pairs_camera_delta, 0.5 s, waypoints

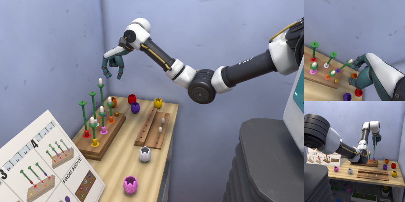R -158 -106 948, -5 87 48, -94 -21 28, 30, tips 15 24 124, 24 70 126, 6 69 125, -9 40 66, -22 39 60. Base. Camera 597, 3 -88 -48

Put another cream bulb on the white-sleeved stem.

position x=+162 y=+112 z=+50 rotation rx=+0.0 ry=+0.1 rz=-1.3 grip=-1 thumb thumb_x=+0 thumb_y=+0 thumb_z=+0 index index_x=+0 index_y=+0 index_z=+0 middle middle_x=+0 middle_y=+0 middle_z=+0 ring ring_x=+0 ring_y=+0 ring_z=+0 little little_x=+0 little_y=+0 little_z=+0 | base forward=+0 left=+0 turn_left=+0.0
